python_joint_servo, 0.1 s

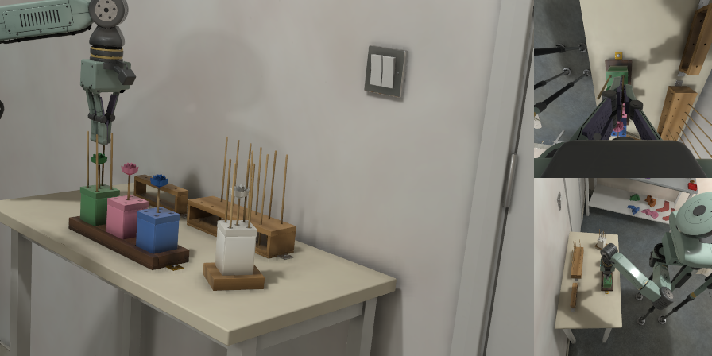R joints -83 109 65 117 61 103 48, 580 123 192, -1 1 -100, 100 1 -1, 2. Torso joints 617. Base. Camera -317 -1263 520, 68 69 -23, 72 -68 8
arm.servo_j([-1.445, 1.907, 1.140, 2.037, 1.066, 1.789, 0.836])
arm.gripper.move(0.002)
torso.move(0.617)
base.move(0.000, 0.000, 0.000)

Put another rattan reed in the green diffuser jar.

arm.servo_j([-1.445, 1.902, 1.145, 2.040, 1.071, 1.785, 0.837])
arm.gripper.move(0.000)
